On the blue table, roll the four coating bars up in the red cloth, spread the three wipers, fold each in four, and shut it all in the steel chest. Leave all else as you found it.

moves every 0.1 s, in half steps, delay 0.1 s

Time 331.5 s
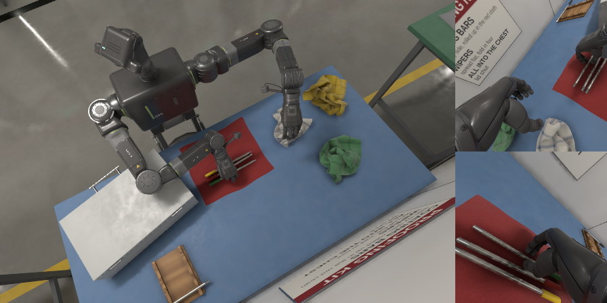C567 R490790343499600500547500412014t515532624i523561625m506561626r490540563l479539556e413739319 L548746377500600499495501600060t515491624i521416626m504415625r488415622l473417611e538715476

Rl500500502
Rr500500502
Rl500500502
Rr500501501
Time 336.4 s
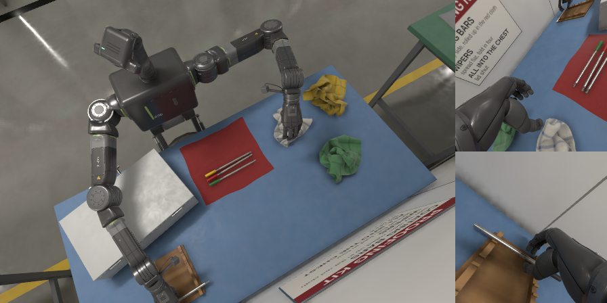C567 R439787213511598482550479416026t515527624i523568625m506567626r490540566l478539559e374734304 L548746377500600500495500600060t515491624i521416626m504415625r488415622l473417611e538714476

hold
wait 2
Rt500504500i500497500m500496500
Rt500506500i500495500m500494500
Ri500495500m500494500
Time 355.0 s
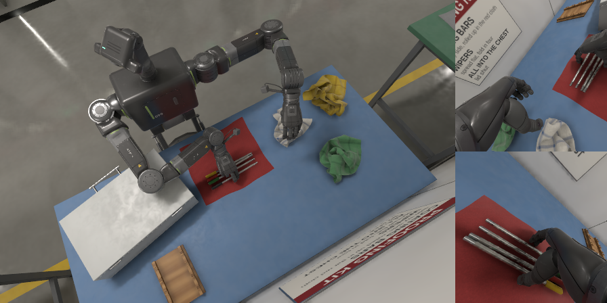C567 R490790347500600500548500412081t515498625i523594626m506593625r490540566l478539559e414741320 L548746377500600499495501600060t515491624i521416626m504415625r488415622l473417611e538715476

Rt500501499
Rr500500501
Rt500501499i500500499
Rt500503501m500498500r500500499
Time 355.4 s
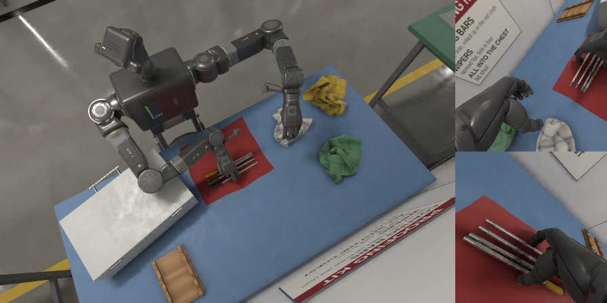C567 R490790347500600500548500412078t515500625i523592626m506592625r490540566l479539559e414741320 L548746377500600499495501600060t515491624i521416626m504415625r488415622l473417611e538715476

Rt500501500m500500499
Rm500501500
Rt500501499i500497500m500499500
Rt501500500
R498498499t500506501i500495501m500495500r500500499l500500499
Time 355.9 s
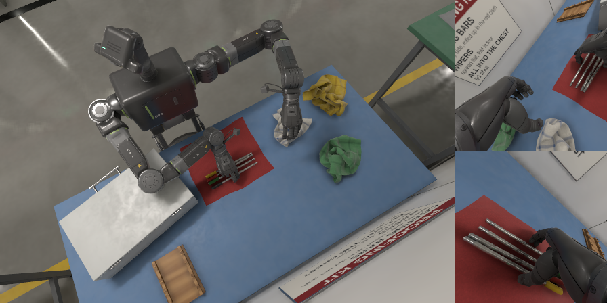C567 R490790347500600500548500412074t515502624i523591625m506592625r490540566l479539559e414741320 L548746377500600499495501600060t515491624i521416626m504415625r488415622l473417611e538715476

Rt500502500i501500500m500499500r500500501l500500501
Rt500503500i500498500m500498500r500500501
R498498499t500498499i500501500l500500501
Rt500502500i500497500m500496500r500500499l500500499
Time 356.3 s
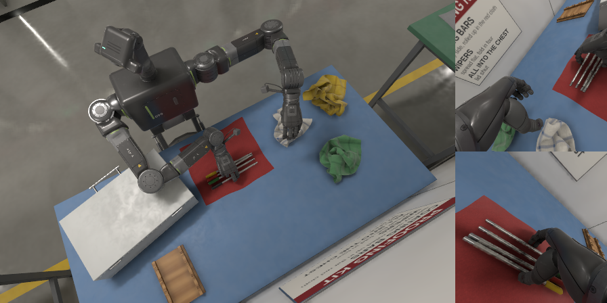C567 R490790347500600500548500412068t515505625i524588625m506589625r490540566l479539560e414741320 L548746377500600499495501600060t515491624i521416626m504415625r488415622l473417611e538715476

Rt500501500i500499500m500499500r500500499l500499500
Rt500502500m500499500
R498498499t500507500i500498500m500497500r500500499l500500499
Rt500512499i500495500m500494499r500500497l501500497
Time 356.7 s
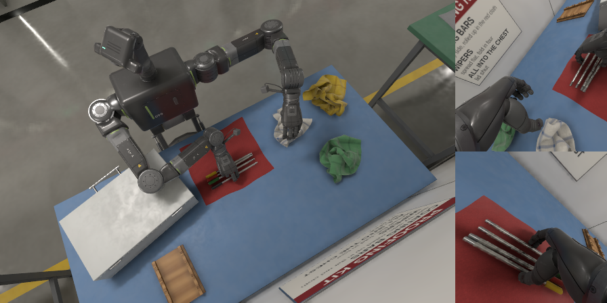C567 R490790347500600500548500412066t515506625i524587625m506586625r490540566l479539560e414741320 L548746377500600499495501600060t515491624i521416626m504415625r488415622l473417611e538715476

Rt500514499i499493500m500493499
R498500499t500506500i500497500m500497500r500500497l501501497
Rt500495500i500501500m500502501r500500502l500500502
Rt500491501r500500502
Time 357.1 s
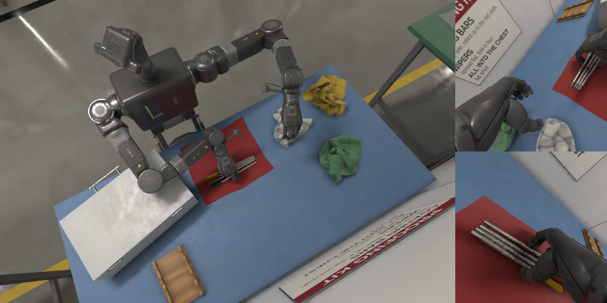C567 R490790347500600500548500412049t515517624i523581625m506581625r490540562l479539556e414741320 L548746377500600499495501600060t515491624i521416626m504415625r488415622l473417611e538715476

R498498499t500494500i500501500l500500503
Rt500501500i500498500m500498500r500500502
Rt500507500r500500501
R498498499t500502500
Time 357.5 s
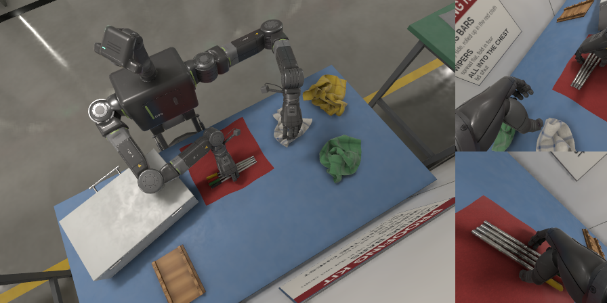C567 R490790347500600500548500412055t515512624i523582625m506582625r490540566l479539559e414741320 L548746377500600499495501600060t515491624i521416626m504415625r488415622l473417611e538715476

Rt500504500i500498500m500498500
Rt500501500i500497500m500497500
Rt500503500i500498500m500498500
R498498499t500508499i500496500m500496499r500501498l500500498
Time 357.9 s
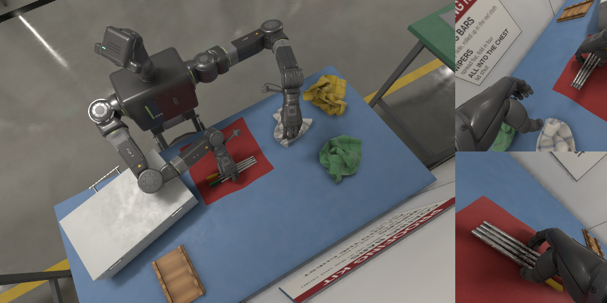C567 R490790346500600500548500412048t515516625i523579625m506579625r490540566l479539560e414741320 L548746377500600499495501600060t515491624i521416626m504415625r488415622l473417611e538715476

Rt500499500i501500500m500499500r499500500l500499500
Rt500503500i500498500m500497500l500500499
Rt500508499i500496499m500496499r500500498l500501498
Rt501512498i499493499m500494499l501500497
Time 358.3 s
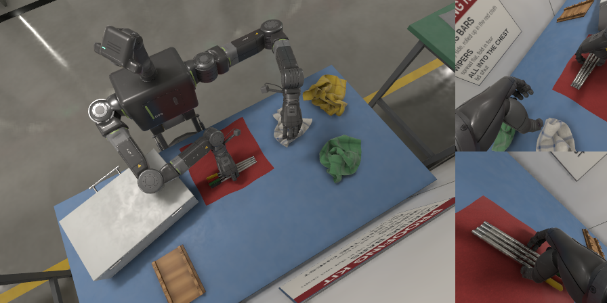C567 R490790346500600500548500412043t515518624i524577625m506577625r490540565l479539559e414741320 L548746377500600499495501600060t515491624i521416626m504415625r488415622l473417611e538715476

Rt500498500i500499500m500499500r500500501l500500501
Rr500500502
R498500499r500500502l500500502
Rr500500501
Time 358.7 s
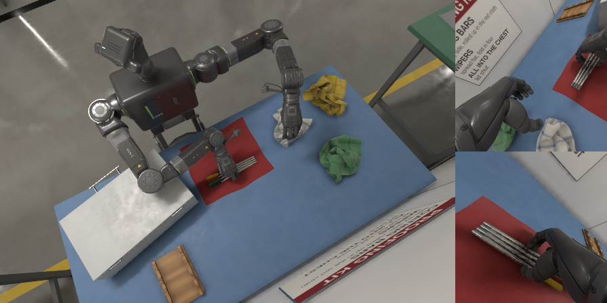C567 R490790346500600500548500412043t515518624i524576625m506576625r490540565l478539559e414741320 L548746377500600499495501600060t515491624i521416626m504415625r488415622l473417611e538715476

hold
Rl500500501
hold
hold
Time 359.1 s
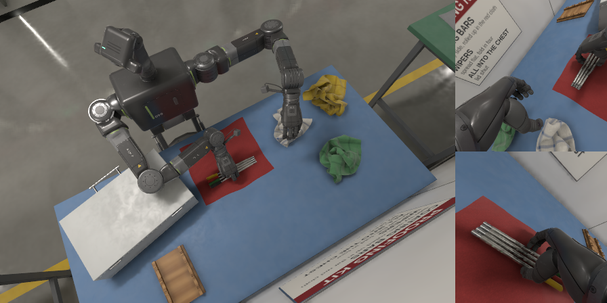C567 R490790346500600500548500412044t515517624i524576625m506576625r490540566l478539560e414741320 L548746377500600499495501600060t515491624i521416626m504415625r488415622l473417611e538715476

Rt499500500
Rt499501500
hold
Rt500501500i500501500m501500500
hold
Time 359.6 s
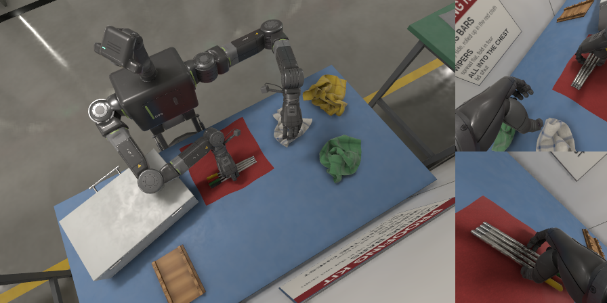C567 R490790346500600500548500412044t515517624i524576625m506576625r490540566l478539560e414741320 L548746377500600499495501600060t515491624i521416626m504415625r488415622l473417611e538715476

Rt500501500
hold
Ri500499500
Rt500495500i500505500m499505500
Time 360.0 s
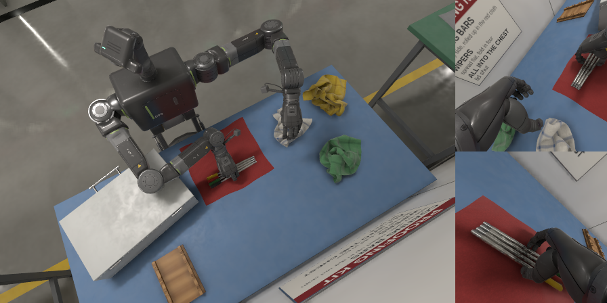C567 R490790346500600500548500412044t515517624i524576625m507576625r490540566l478539560e414741320 L548746377500600499495501600060t515491624i521416626m504415625r488415622l473417611e538715476

Rt500494500m499506500
hold
Rt500498500m500501500
hold
R498496499
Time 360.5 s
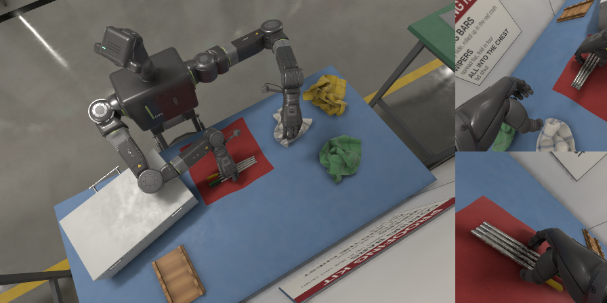C567 R490790346500600500548500412055t515512624i524581625m506582625r490540566l478539560e414741320 L548746377500600499495501600060t515491624i521416626m504415625r488415622l473417611e538715476

R498490499
R498480499
R497472500
R499468502
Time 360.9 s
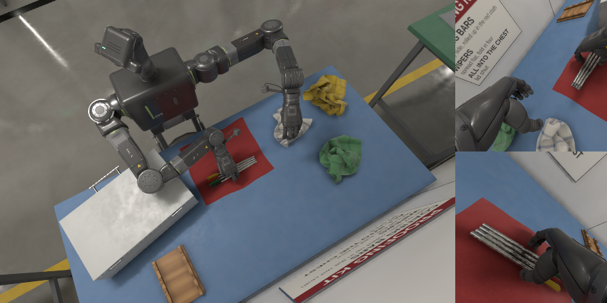C567 R490787346500600500548500412055t515512624i524581625m506581625r490540566l478539560e414739320 L548746377500600499495501600060t515491624i521416626m504415625r488415622l473417611e538715476

R494468492t500506500i500494500m500494500
R483470477t500512500i500489500m500489500
R473470466t501504500i500499500m500499500
R470470464t501508499i500497500m500497499r500501498l501500498
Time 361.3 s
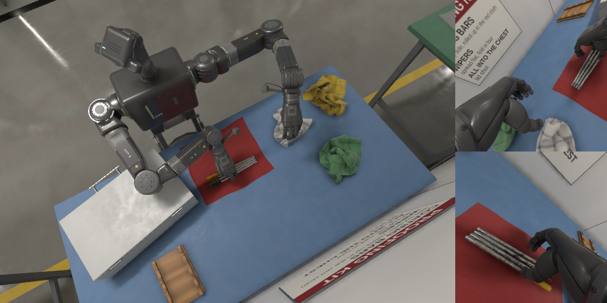C567 R488781343500600500548500412039t515520625i524574625m506574625r490540566l478539560e411737317 L548746377499600499495501600060t515491624i521416626m504415625r488415622l473417611e538715476

R470470464t500502500i500496500m500496500r500501500l501500500e468478475
R470470464t500503500i500495500m500495500r500500501
R469472460t500499500i500499500m500499500l500500501
R461480450t500506499i500498499m500498499r500500499l500500499
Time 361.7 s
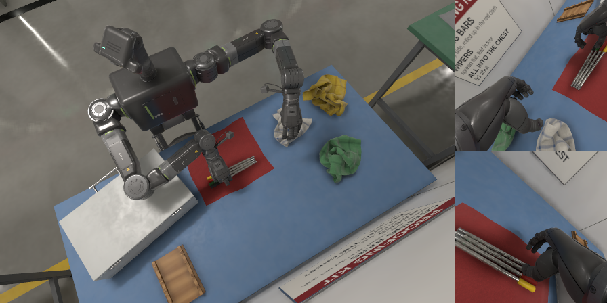C567 R482775335501600500548500412034t515522624i524571625m506571625r490540566l479539560e404733312 L548746377499600499495501600060t515491624i521416626m504415625r488415622l473417611e538714476

R453486444t500501500i500498500m500498500r499500500l500500499
R449486440t500502500i500499500m500499500r499500500
R460488452t500506499i499496500m500497500r500500498l500500499
R478494476t500501500i500499500m500499500r501500500l500500501
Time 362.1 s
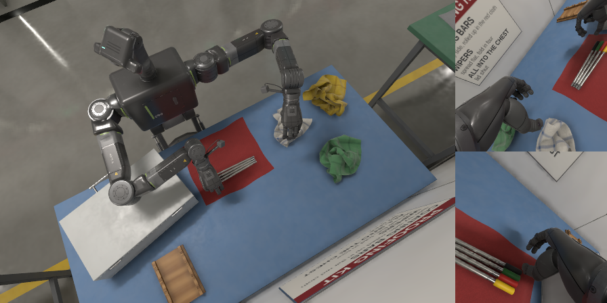C567 R473772324501600500548500412028t515526624i524569625m506569625r490540565l479539559e391732306 L548746377500600500495500600060t515491624i521416626m504415625r488415622l473417611e538714476

R494498495t500498500i500501500m500500501e497492497
Rt500496501
Rm500501500
hold
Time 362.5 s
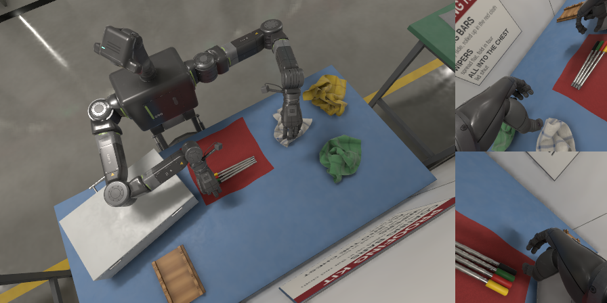C567 R472772323500600500548500412030t515524624i524569625m506569626r491540566l479539560e391731306 L548746377499600499495501600060t515491624i521416626m504415625r488415622l473417611e538714476

R497498497 L495498496
R495498496 L494498495 B499502500
R494498495 L492498493 B498503500
R492498493 L492498493 B498505500
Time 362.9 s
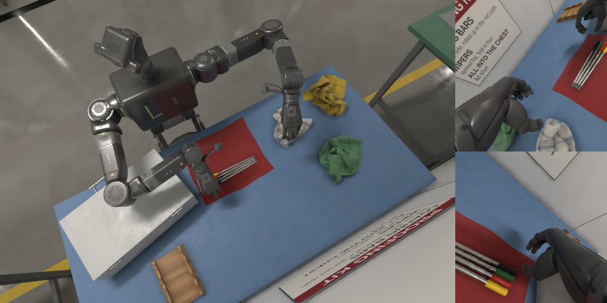C567 R472772323500600500548500412030t515524624i524570625m506569625r491540566l479539560e390731306 L548746376500600500495500600060t515491624i521416626m504415625r488415622l473417611e539714476

R492498491 L492498491 B497506500
R491500487 L491498487 B496507500
R489500485 L489498485 B496507500
R486498483 L486496483 B496508500
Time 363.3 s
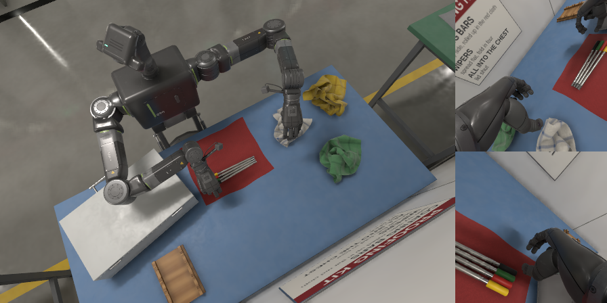C567 R473772323500600500548500412030t515524624i524570625m506569625r491540566l479539560e389731308 L548746377499600499495500600060t515491624i521416626m504415625r488415622l473417611e542714476

R484498478 L484496478 B495510500
R484498478 L484498478 B494511499
R484498478 L483498480 B493512499
R483498477 L483498477 B493512500
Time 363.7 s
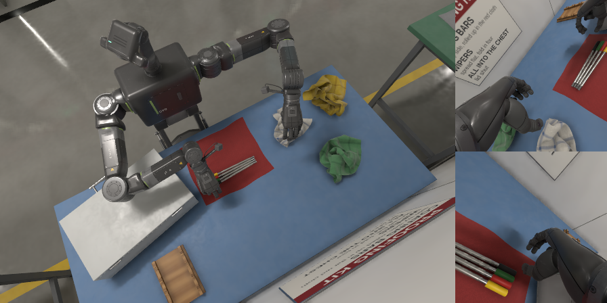C567 R473772323500600500548500412030t515524624i524570625m506569625r491540566l479539560e388730312 L549746376499600500495500600060t515491624i521416626m504415625r488415622l473417611e547714477

R481498476 L481498476 B493513500
R481498473 L480498475 B493513500
R479498472 L479498472 B493514500
R479498472 L479498472 B492514500
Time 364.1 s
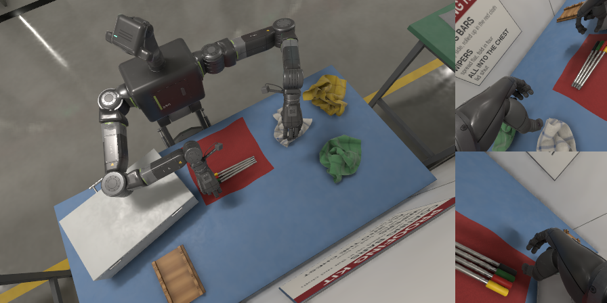C567 R473772323500600500548500412030t515524624i524570625m506569625r491540566l479539560e386730316 L549746376500600500495500600060t515491624i521416626m504415625r488415622l473417611e552714477

R479498472 L479498472 B492515499
R479498472e474492496 L479498472 B492515499
R478498470e471490496 L479496472 B492515500
R479498472 L479496472 B492515500
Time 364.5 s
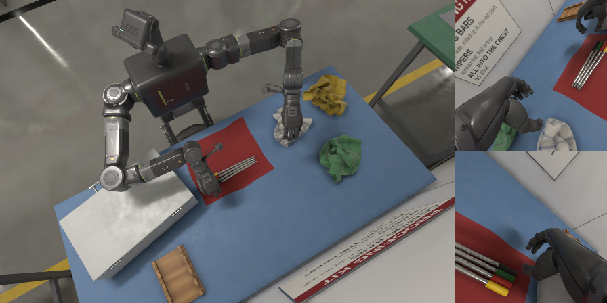C567 R473773323500600500547500412030t515524624i524570625m506569625r491540566l479539560e384729322 L549746376499600500495500600060t515491624i521416626m504415625r488415622l473417611e558714476

R479498472 L478496470 B492515500
R479498472 L479498472 B492514499
R479498472 L479498472 B492514499
R480498475 L480498475 B492514500
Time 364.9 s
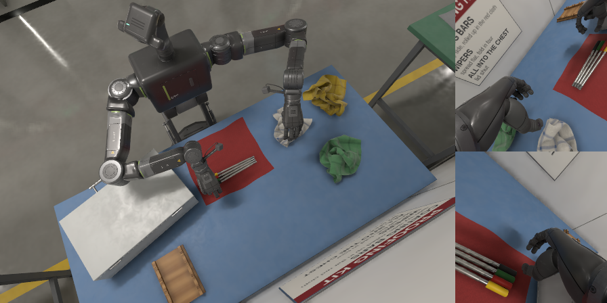C567 R473772323500600500547500412030t515524624i524570625m506569625r491540566l479539560e382729328 L549746376499600500495500600060t515491624i521416626m504415625r488415622l473417611e564714475

R481498476 L480498475 B493513500
R483498477 L483498477 B493512500
R481498476 L483498477 B494512499
R483498477 L483498477 B494512500
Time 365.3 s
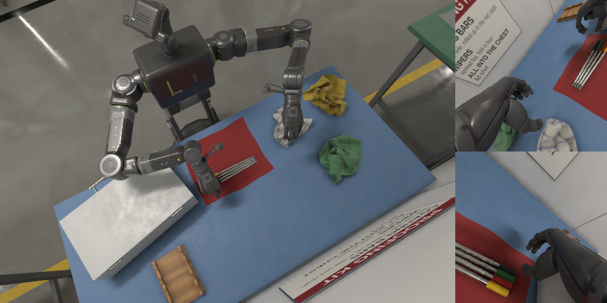C567 R473773323500600500547500412030t515524624i524570625m506569625r491540566l479539560e382729333 L549746376499600500495500600060t515491624i521416626m504415625r488415622l473417611e568715474

R486498480 L484498481 B495510500
R487498484 L487498484 B495509500
R486498485 L486496485 B495508500
R488498487 L488496487 B496507500
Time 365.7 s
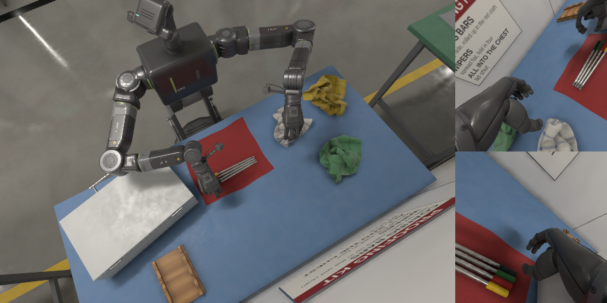C567 R473772323500600500547500412030t515524624i524570625m506569625r491540566l479539560e381728337 L549746376499600500495500600060t515491624i521416626m504415625r488415622l473417611e571715474

R491498489 L491496489 B497506500
R492498491 L492498491 B498505499
R492498493 L492498493 B498503500
B499502500
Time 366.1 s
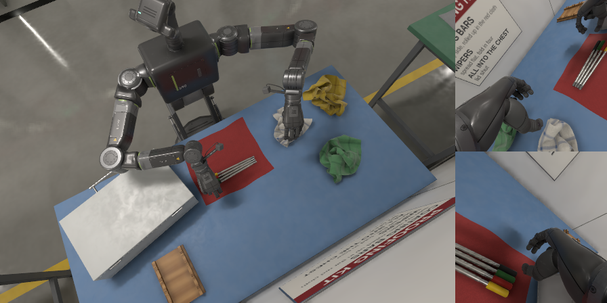C567 R473772322500600500547500412030t515524624i524570625m506569625r491540566l479539560e381728339 L550746376499600500495500600060t515491624i521416626m504415625r488415622l473417611e573715473

R496498499 L493496499
hold
hold
hold
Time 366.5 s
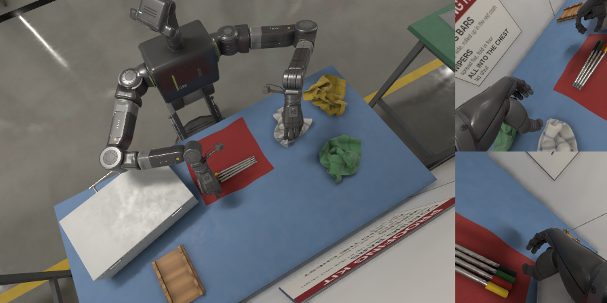C567 R473772322500600500547500412030t515524624i524570625m506569625r491540566l479539560e381728340 L549746376500600500495500600060t515491624i521416626m504415625r488415622l473417611e573715473

R497498503 L499498502
hold
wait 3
Lt500504500i501495500m500498500r500504499l499497499
Lt500511501i501490501m501491501r500519492l501510499
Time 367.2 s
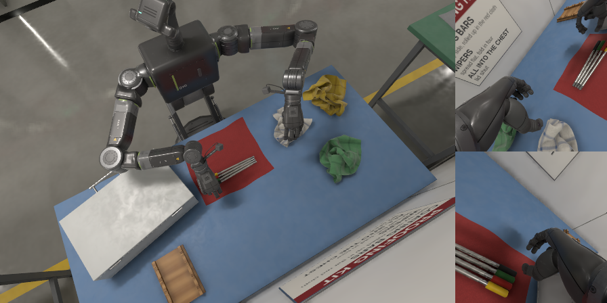C567 R473772322500600500547500412030t515524624i524570625m506569625r491540566l479539560e381728339 L549746376499600500495500600062t515491624i521414626m504415625r488416621l473417611e573715473

Lt500517500i502483500m501484501r501540472l505536487
Lt500517498i502485498m502482499r502537455l506544464
Li502491498r501521456l503527455
Li501496499m501494499r501505478l501508468
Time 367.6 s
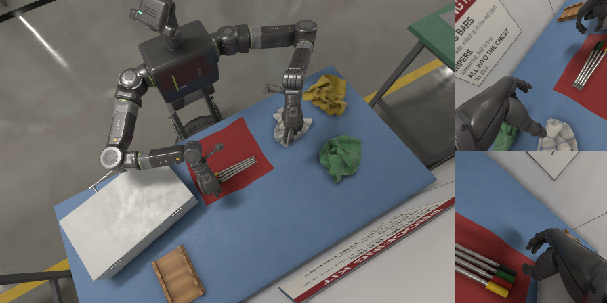C567 R473772322500600500547500412030t515524624i524570625m506569625r491540566l479539560e381728339 L549746376499600500495500600096t515511623i523398625m506395625r489459576l479462577e573715473

Ll500499484
Lr501500498
Lr500499497l500499497
Lr500500498l500500498
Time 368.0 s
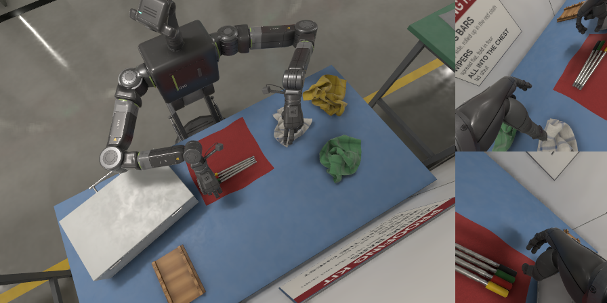C567 R473772322500600500547500412030t515524624i524570625m506569625r491540566l479539560e381728339 L549746376499600500495500600096t515512623i524396625m506393625r490459568l478461560e573715473

Lr500500498
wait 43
R499502502t500505500i500496500m500495500 L491508492500496500500t500490501i500505500m500505500
R500504500 L485518484500494500500t500484501i500511500m500511500
R501506498i500496500 L479526479500492500500t500485501i500510500m500512500
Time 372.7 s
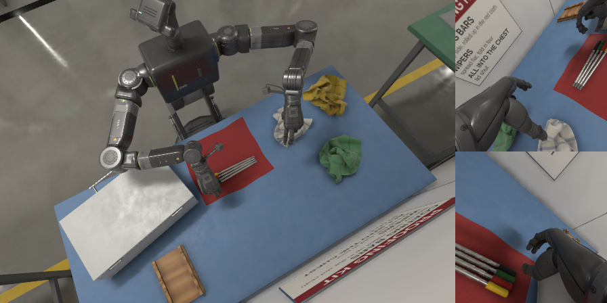C567 R473773323500600500547500412026t515526624i524567625m506567625r491540566l479539560e381729340 L548748375499600500494500600093t515506624i524400626m506397625r490460566l478461559e573715471

R500506497t500504499i500499500l500500499 L480524480498490499500t500487500i500507499m500512500
R498506499t499500500i500499500l501500500 L480524480498490499500t500486500i500508499m500512500
R500506500t500499500 L479524482500492500500t500486500i500511500m500512500
R500506500 L479524482500492500500t500488500i500511500m500512500
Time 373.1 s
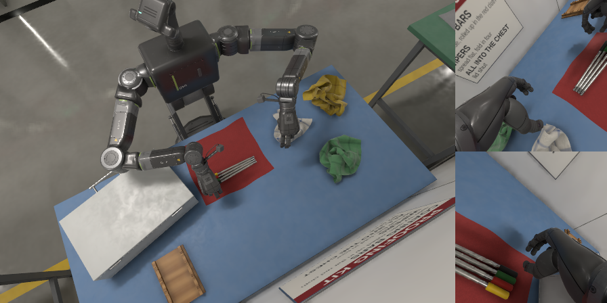C567 R474775322500600500547500412020t515530624i524565625m506564625r491540566l479539560e382730340 L545753370500600499487501599060t515488624i524413625m506413625r490460566l478461559e573717466

R500506500 L482524481498492499500t500490500i500512500m500512500
R501506498 L480524480498492499500t500492500i500512500m500512500
R501508498498500499500 L480524480500492500500t500492500i500512500m500512500
R500508500 L481524479500490500500t500499500i500502500m500502500
